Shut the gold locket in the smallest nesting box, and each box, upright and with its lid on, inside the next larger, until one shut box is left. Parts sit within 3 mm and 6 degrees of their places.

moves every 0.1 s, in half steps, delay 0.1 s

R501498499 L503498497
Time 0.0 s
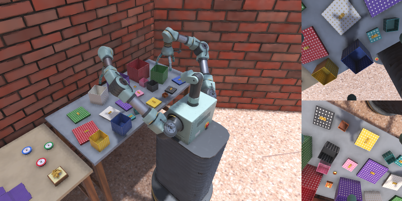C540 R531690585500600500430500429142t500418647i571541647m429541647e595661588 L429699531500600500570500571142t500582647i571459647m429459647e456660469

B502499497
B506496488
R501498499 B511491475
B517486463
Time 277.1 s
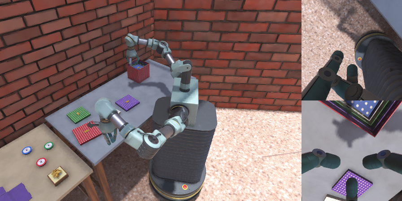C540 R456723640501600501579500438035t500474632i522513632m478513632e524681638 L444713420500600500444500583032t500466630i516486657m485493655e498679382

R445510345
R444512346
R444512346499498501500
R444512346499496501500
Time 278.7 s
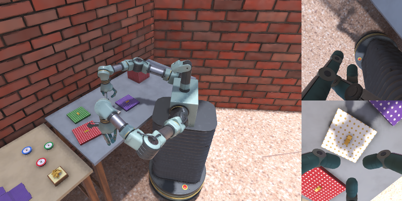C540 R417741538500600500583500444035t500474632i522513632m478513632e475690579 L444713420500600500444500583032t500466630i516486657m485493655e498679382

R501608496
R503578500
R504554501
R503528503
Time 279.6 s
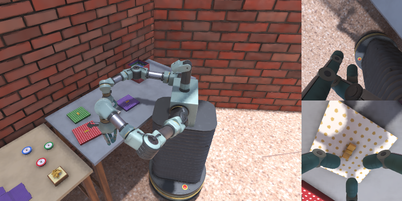C540 R416765536500600500582500443035t500474632i522513632m478513632e472705580 L444713420500600500444500583032t500466630i516486657m485493655e498679382

R503498503
R504498504
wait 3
R503514503
R503530503
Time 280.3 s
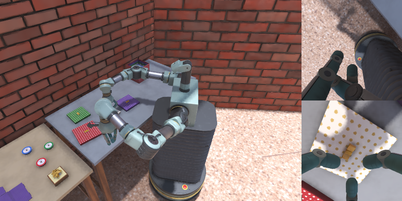C540 R417765536500600500582500443035t500474632i522513632m478513632e472705581 L444713420500600500444500583032t500466630i516486657m485493655e498679382

R503544503
R503546503
R504538501
R504528501
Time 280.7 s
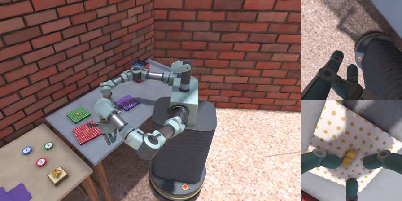C540 R417771536500600500583500444035t500474632i522513632m478513632e472709581 L444713420500600500444500583032t500466630i516486657m485493655e498679382

R503514500
hold
hold
hold
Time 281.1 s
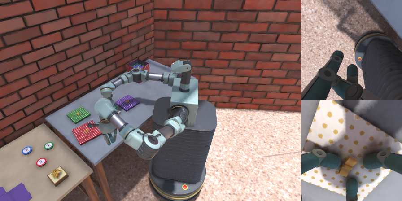C540 R417775536500600500582500443035t500474632i522513632m478513632e472712581 L444713420500600500444500583032t500466630i516486657m485493655e498679382

Rt500505500i497498500m503498500
Ri496498500m504498500
Rt500505500i496498500m504498500
Rt500503500i496498500m504498500
Rt500503500i496497500m504498500
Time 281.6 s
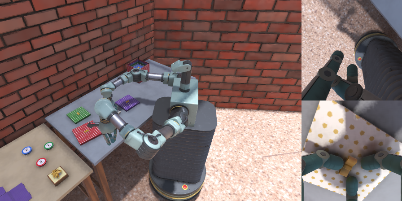C540 R417775536500600500582500443027t500479632i519511632m481511632e472712581 L444713420500600500444500583032t500466630i516486657m485493655e498679382

Rt500503500i496497500m504497500
Rt500503500i496497500m504497500
Rt500504500i496498500m504497500
Rt500499500i498499500m504498500
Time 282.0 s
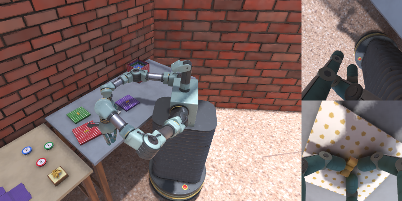C540 R417775536500600500582500443018t500482633i514508632m485509632e472712581 L444713420500600500444500583032t500466630i516486657m485493655e498679382

R503500503i501500500m504497500
R503504503m505497500
R503506503t500503498i497498498m501499498
R503508503t500506498i494496497m503498497
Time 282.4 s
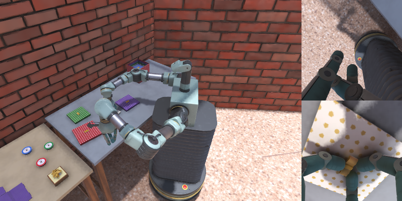C540 R417775536500600500583500444016t500481633i514508633m489507633e472712581 L444713420500600500444500583032t500466630i516486657m485493655e498679382

R503506503t500508496i491495495m505496495
Rt500507497i494496496
Ri496495497m505495496
hold
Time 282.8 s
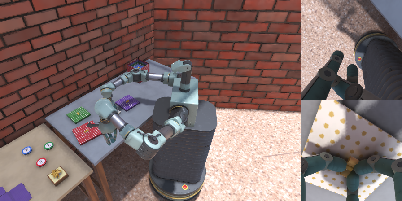C540 R416776536499600500582500443010t500483631i509507631m491507631e472712581 L444713420500600500444500583032t500466630i516486657m485493655e498679382

hold
Ri498494497m503494497
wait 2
R504486501
R506474505
R515456531
R525446561
R539440599500502500500
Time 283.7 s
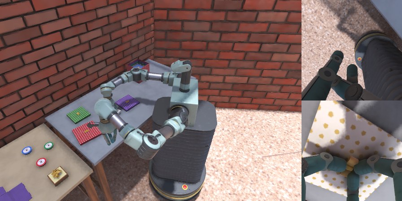C540 R417773537500600500583500444010t500483632i509507631m491507631e472710582 L444713420500600500444500583032t500466630i516486657m485493655e498679382

R549440623i498493497m502493497
R554444638500504500500
R554446641
R554446641
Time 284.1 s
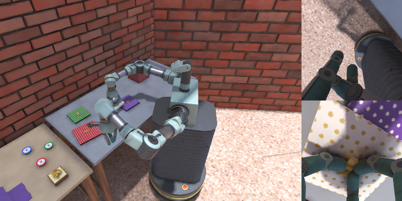C540 R424763556499600500582501443010t500483632i509507631m491507631e479703601 L444713420500600500444500583032t500466630i516486657m485493655e498679382

R556446640499502499500
R557446641500504497500
R557446641i499493497m501493497
R556444642500504500500
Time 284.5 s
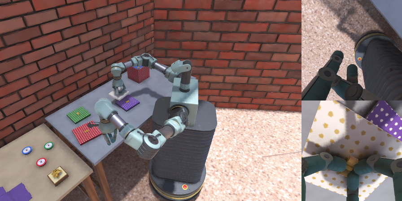C540 R433754580500600500581500441010t500483632i509507631m491507631e492698619 L444713420500600500444500583032t500466630i516486657m485493655e498679382

R556444642
R554446641500504500500
R556446640
R556446640501504499500
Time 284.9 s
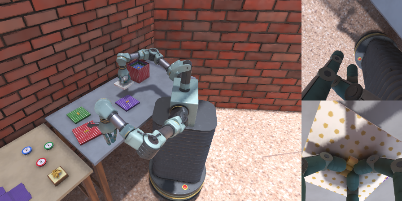C540 R442745605499600499580500440010t500483632i509507631m491507631e508692632 L444713420500600500444500583032t500466630i516486657m485493655e498679382

R556446640
R556446640
R556446640500504500500
R556444640
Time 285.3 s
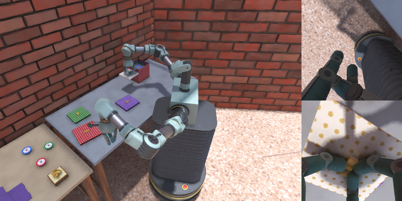C540 R451736629500600499579500438010t500483632i509507631m491507631e521688639 L444713420500600500444500583032t500466630i516486657m485493655e498679382

R554446641500504500500
R554448641
R554458638503504500500
R552492626
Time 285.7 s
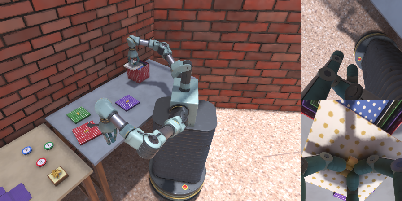C540 R460728653500600499577499436010t500483632i509507631m491507631e528684641 L444713420500600500444500583032t500466630i516486657m485493655e498679382

R545532607
R531566573
R517578540
R508566515
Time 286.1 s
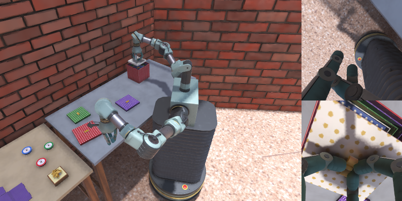C540 R468730672500600499576500435010t500483632i509507631m491507631e530686643 L444713420500600500444500583032t500466630i516486657m485493655e498679382

R504546501
R503524497
hold
hold
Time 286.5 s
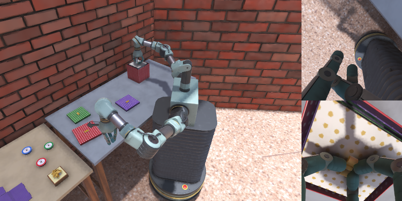C540 R468740674500600500576500435010t500483632i509507631m491507631e532692645 L444713420500600500444500583032t500466630i516486657m485493655e498679382

hold
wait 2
Ri500493498
R501498496
hold
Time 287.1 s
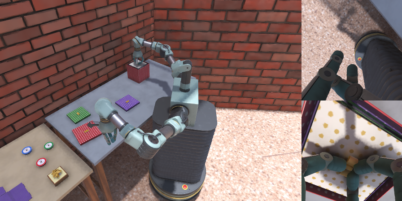C540 R468741674500600500576500435010t500483632i509507631m491507631e532692645 L444713420500600500444500583032t500466630i516486657m485493655e498679382

hold
R503496497
hold
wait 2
R503498497500502500500
